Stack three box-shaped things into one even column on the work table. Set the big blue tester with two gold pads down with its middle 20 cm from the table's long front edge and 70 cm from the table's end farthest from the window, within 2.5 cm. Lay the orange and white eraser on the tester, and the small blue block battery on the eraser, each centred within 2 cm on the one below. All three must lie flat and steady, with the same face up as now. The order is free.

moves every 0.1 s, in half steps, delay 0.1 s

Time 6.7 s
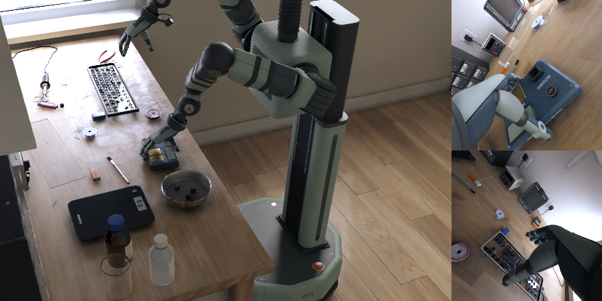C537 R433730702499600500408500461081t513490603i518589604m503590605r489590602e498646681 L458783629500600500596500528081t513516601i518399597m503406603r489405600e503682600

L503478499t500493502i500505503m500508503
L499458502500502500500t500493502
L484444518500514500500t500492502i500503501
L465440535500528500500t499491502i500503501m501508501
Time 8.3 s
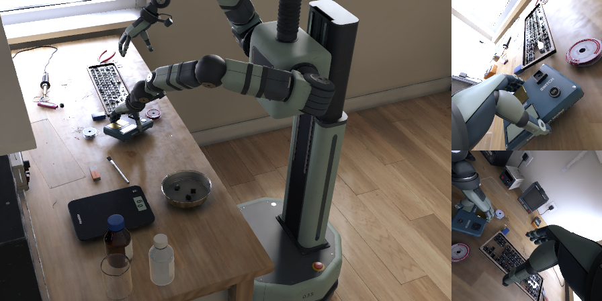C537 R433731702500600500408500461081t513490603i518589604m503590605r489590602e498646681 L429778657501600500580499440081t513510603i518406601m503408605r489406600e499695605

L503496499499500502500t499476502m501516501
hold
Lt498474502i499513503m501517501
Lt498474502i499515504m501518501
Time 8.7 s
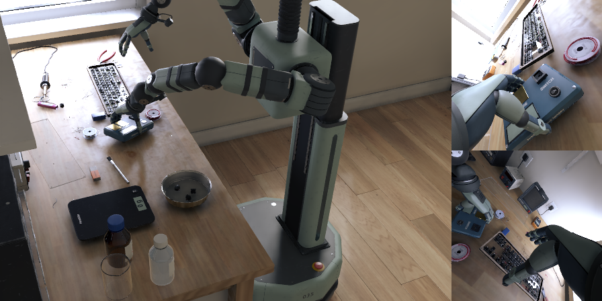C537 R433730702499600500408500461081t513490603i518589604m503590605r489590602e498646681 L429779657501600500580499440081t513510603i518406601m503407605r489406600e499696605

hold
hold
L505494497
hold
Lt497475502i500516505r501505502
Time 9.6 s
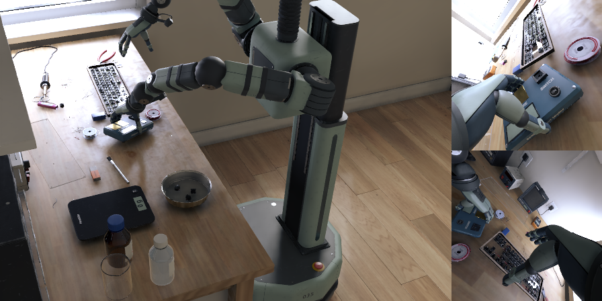C537 R433731702500600500408500461081t513490603i518589604m503590605r489590602e498646681 L429778657501600500580499440081t513509603i518406601m503407605r490406600e499695605

L501492490518500497500t496476502r500506502
L501494490518500497500
L502502494513500498500
L503512499
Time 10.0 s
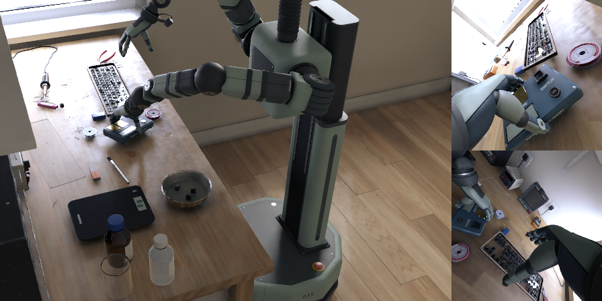C537 R433731701500600500408500461081t513490603i518589604m503590605r489590602e498646681 L429778656503599511580505440081t512510603i518406601m503407605r490406600e499697599

L502514501
L504512501
L503508499
hold
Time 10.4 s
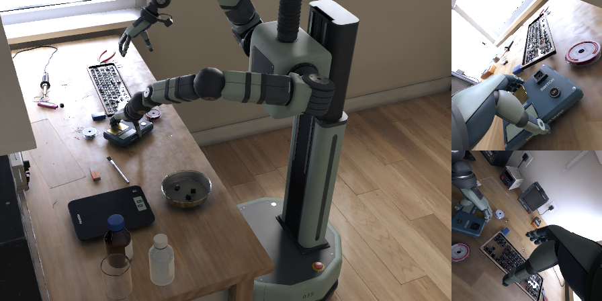C537 R433731702500600500408500461081t513490603i518589604m503590605r489590602e498646681 L429781656503599514580506440081t512510603i518406601m503407605r490406600e498700598

L503500499
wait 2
L503500499t499488502i500508502m501510501r500503501
Lt500501500i500500501m500500501r500500501
Li500499500m500499500r500499500
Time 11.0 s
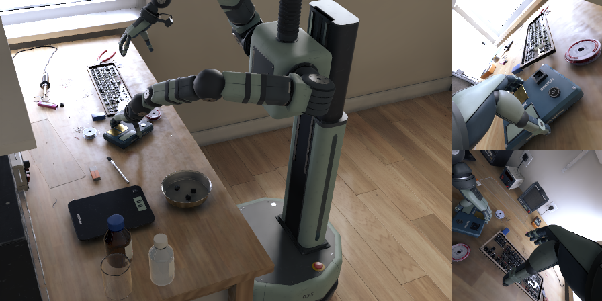C537 R433730702500600500408500461081t513490603i518589604m503590605r489590602e498646681 L429782656503599514580506440081t512512602i518404601m503406605r490405600e498701598

Lm500499499r500499499
Lt500499501i500500499
Lt500499501i500499499m500499499r500499498
Lt500502499i500495496m500495497r500495497
Lt500507496i500490492m500492494r500491494
Lt498510494i500489492m500493494r500491494
Lt500507496i500494496m500497497r500495496
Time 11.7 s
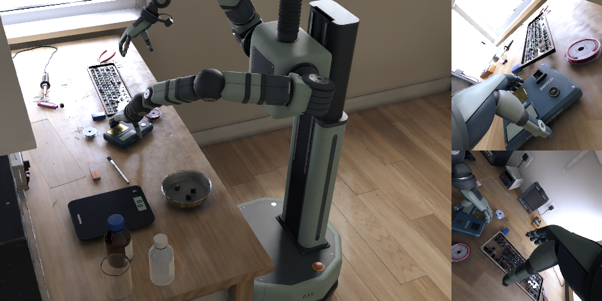C537 R433731702500600500408500461081t513490603i518589604m503590605r489590602e498646681 L429782656503599514580506440081t512515601i518400597m503401601r489400596e498701599

Lt501502499i500499500m500501501r500499500
Lt502499500i500502502m500503502r500501502
Li500503502r500502502
Lt500499500i500503502r500503502
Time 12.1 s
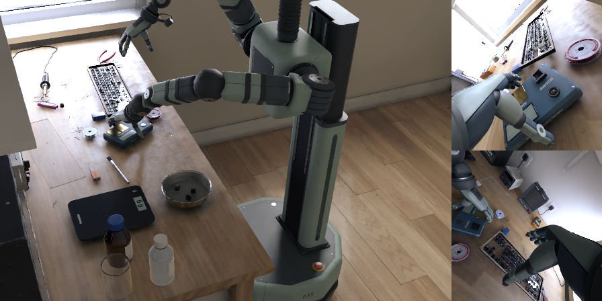C537 R433731702500600500408500461081t513490603i518589604m503590605r489590602e498646681 L429782656503599514580506440081t513521598i518394594m503400599r489396594e498701598

Li500503502r500503502
Li500503502r500503502
Li500503502
Li500503502
Li500503502
hold
L503488499
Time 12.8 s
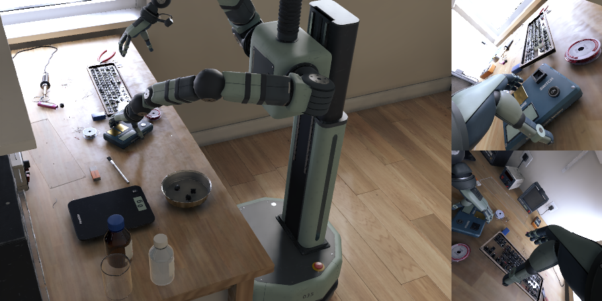C537 R433730702500600500408500461081t513490603i518589604m503590605r489590602e498646681 L429782656503599514580506440081t512520598i518400597m503400600r490400596e498701598

L504468499
L504456499
L504452499
L502462501
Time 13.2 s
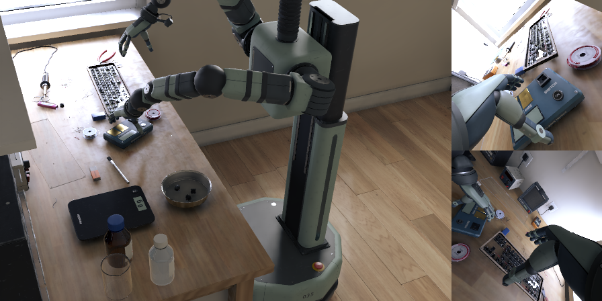C537 R433731702500600500408500461081t513490603i518589604m503590605r489590602e498646681 L429776656503599514580506440081t512520598i518401598m503400600r490400596e499697598

hold
L503496499
hold
L503498499
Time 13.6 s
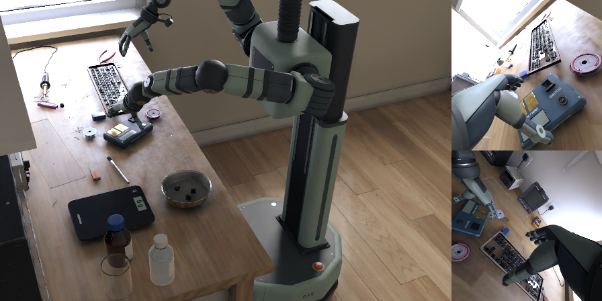C537 R433731702500600500408500461081t513490603i518589604m503590605r489590602e498646681 L429772656503599514580506440081t512520598i518401598m503400600r490400596e500694597

hold
Ri501500500r500493501
Rm501500500r500468497
Ri502500500m502500500r501447476
Rr502453458
Rr502474460
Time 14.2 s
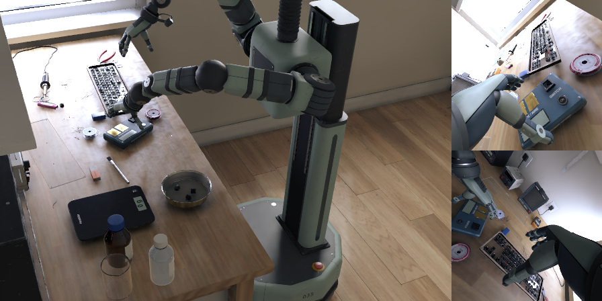C537 R433731702500600500408500461081t513490603i519589604m504590605r490560599e498646681 L429772656503599514580506440081t512520598i518401598m503400600r490400596e500694597

Rr501493476
hold
Rr500500495
R500502487t500503501i500494501m500497500r500501496 L506486496i500499500
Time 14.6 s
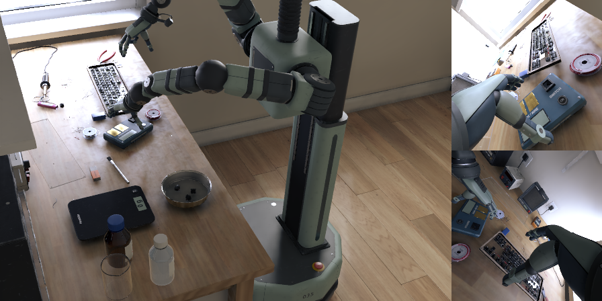C537 R433731702500600500408500461081t513489603i520589604m505590605r492533559e498646681 L429772656503599514580506440081t512520598i518401598m503400600r490400596e500694597

R496506467t500507501i500490501m500493500 L508466490
R489512442t500510501i500488501m500490500 L519450473500496500500
R483518417t500511501i500489500m500489500 L536444447498490499500
R479522403t500511500i500489500m500489500e507518454 L549448426497486501500
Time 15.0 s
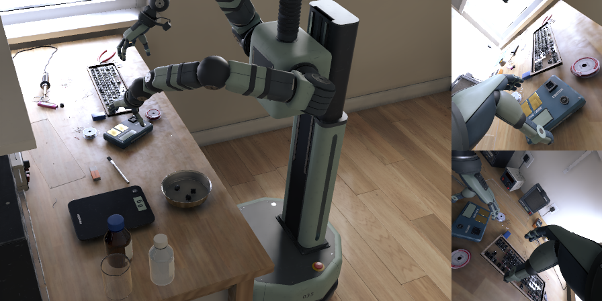C537 R431732695500600500408500461073t513496605i520579605m505584605r492534556e499648676 L431766653503599514581506441081t512520598i518400598m503400600r490400596e501688594

R478524398t500511500i500489500m500489500e510506476 L556460417497482501500
R478524400t500511500i500490500m500488500e506502489 L558470418498476499500e546454429
R476524404t500510500i500496500m500490500e498504493 L558474418496474499500e549460434
R476526404t500503500i500497500m500495500e489508496 L559476416496472499500
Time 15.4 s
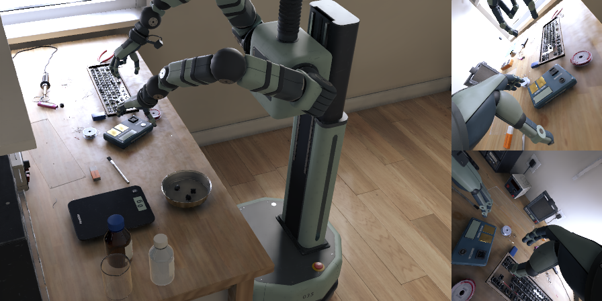C537 R426738673500600500408500461047t513508605i520567606m505570605r492534555e501650669 L442756636500599512588505453081t512520598i518400598m503400600r490400596e511675579

R477528402t500503500m500497500e479512500 L558478414496470499500
R477528402t500502500i500497500m500498500e470516501 L558478414496470499500
R479530403t501515497i500492498m500492498r500500498e463522498 L557478415494468498500
R478532405t500502500i500499500m500499500r500499500e455530496 L558476418494468498500
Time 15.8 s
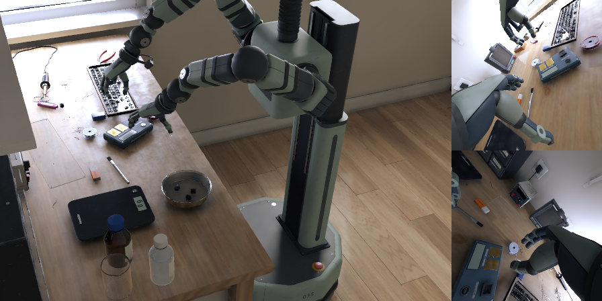C537 R421744651500600500408500461038t513513605i520564606m505564605r492534555e497652669 L454751616498600509596504474081t512520598i518400598m503400600r490400596e524666566

R478534407r500500501e452540491 L558476418494468498500
R478534407i500504501r500500501e453550483 L556478417494468498500
R477538408e457560471 L555478415497468497500
R478542411e459568464 L556476417497468497500
